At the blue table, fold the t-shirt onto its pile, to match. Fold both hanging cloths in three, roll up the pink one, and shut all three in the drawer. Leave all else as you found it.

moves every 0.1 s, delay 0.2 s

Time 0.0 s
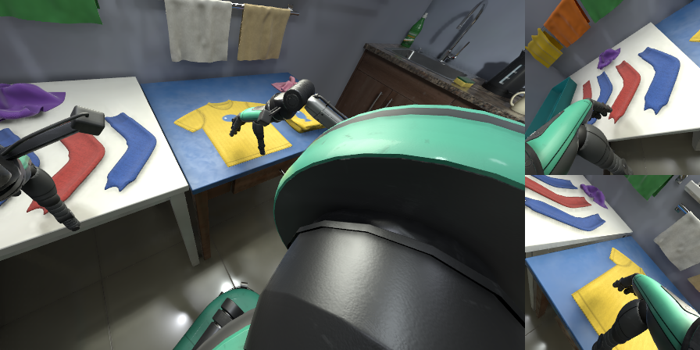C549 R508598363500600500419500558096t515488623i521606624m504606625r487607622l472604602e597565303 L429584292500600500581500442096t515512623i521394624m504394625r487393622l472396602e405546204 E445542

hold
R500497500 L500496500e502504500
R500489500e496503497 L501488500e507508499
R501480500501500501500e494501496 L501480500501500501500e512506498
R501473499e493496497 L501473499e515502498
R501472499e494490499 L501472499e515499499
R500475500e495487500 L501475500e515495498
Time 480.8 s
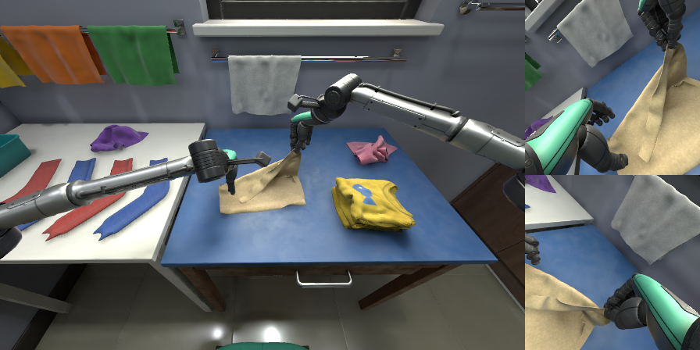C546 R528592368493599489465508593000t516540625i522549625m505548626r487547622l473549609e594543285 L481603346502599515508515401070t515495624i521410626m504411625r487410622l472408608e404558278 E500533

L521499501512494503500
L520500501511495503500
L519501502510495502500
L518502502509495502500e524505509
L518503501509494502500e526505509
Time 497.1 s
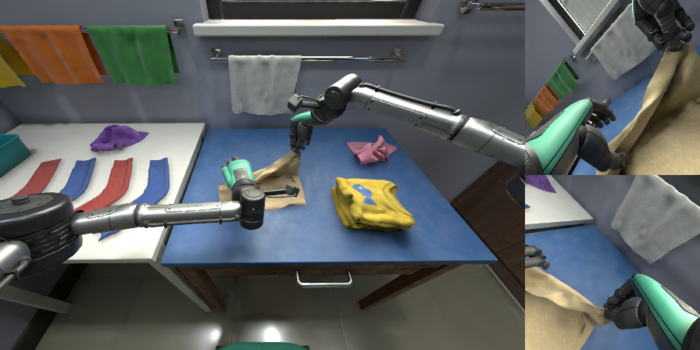C546 R528592368493599488465508593000t516540625i522549625m505547626r487547622l473549609e594542285 L486609351484585550525552419058t515491624i521419626m504417625r487417622l472416609e418566284 E500533

L496502496496497499500t500498500i500501500r500500499l500499500
L498502497497498499500t500494500i500503500m500503500r500503500l500502500
Lt500501500i500498500m500501500r500497500l500497500
Lm500499500
Lm500499500
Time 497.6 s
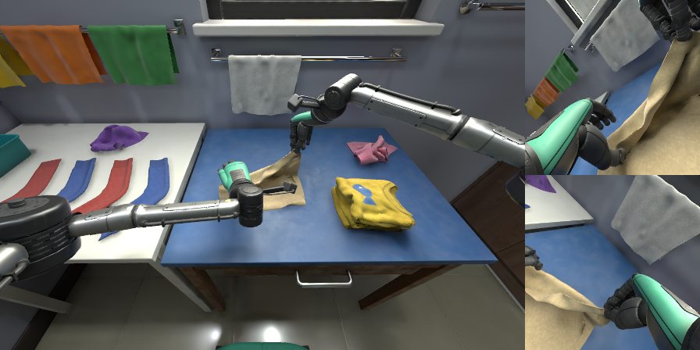C546 R528592368493599488465508593000t516540625i522549625m505547626r487547622l473549609e594542285 L483610349484589543530546417049t515485624i521422626m504420625r487421621l472419609e417567283 E500533

Lt500501500
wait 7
Lt500499500i500501500r500501500l500501500
L500500499498500500500t500495500i500505500m500505500r500505500l500505500
L501501498496500499500
L501502498495500498500t500495500i500506500m500505500r500505500l500505500
L501503497495500498500t500496500i500506500m500505500r500505500l500505500
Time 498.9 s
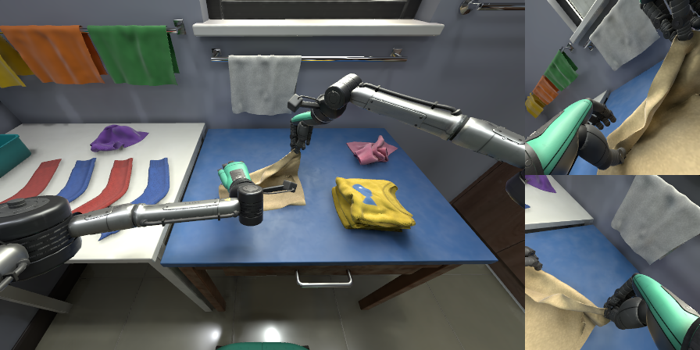C546 R528592368493599488465508593000t516540625i522549625m505547626r487547622l473549609e594542285 L483610349484589542531545416049t515485624i521422626m504421625r487421622l472419609e417567283 E500533

L500502498495500498500t500496500i500506500m500505500r500505500l500505500
L500501498495500498500t500496500i500506500m500505500r500505500l500505500
L500501498495500498500t500496500i500507500m500505500r500505500l500505500
L501502498495500499500t500496500i500507500m500505500r500505500l501505500
L501501498495500499500t500495500i500507500m500505500r500505500l501505500
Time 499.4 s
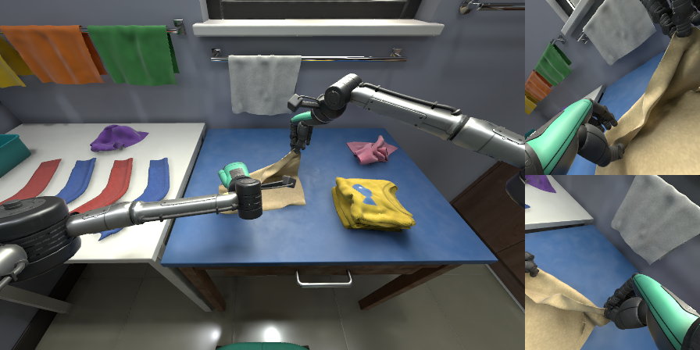C546 R528592368493599488465508593000t516540625i522549625m505547626r487547622l473549609e594542285 L484612347488594533532535412031t515478625i521432626m504430625r487430622l472428609e417567283 E500533

L501501498495500498500t500495500i500507500m500505500r500505500l500505500
L500501498495500498500t499495500i500507500m500505500r500505500l500505500e498497501
L500501498495500498500t499495500i500507499m500505500r500505500l500505500
L500501498495500498500t500495500i500507499m500505500r500505500l500505500
L501501498496500498500t500495500i500506500m500505500r500506500l500505500
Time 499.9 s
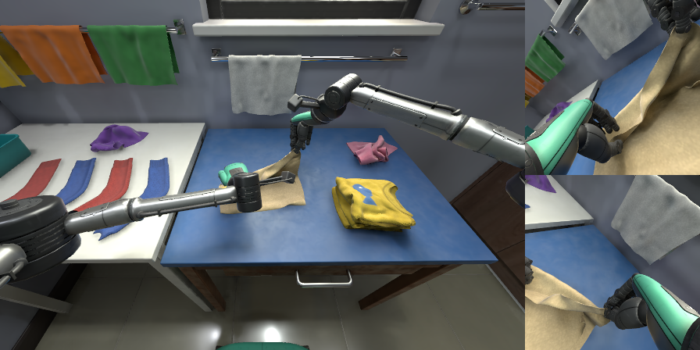C546 R528592368493599488465508593000t516540625i522549625m505547626r487547622l473549609e594542285 L484613346490596526533527410016t515471625i521442626m504438625r487437622l472436609e417567283 E500533

L501501497497500499500t500495500i500505500m500505500r500506500l500505500
L501500497t500494500i500505499m500505500r500506500l500505500
L501500496t500494500m500505500r500506500l500505500
L501500497t500493500m500505500r500506500l500505500
L501500497t500492499m500506500r500505500l500505500
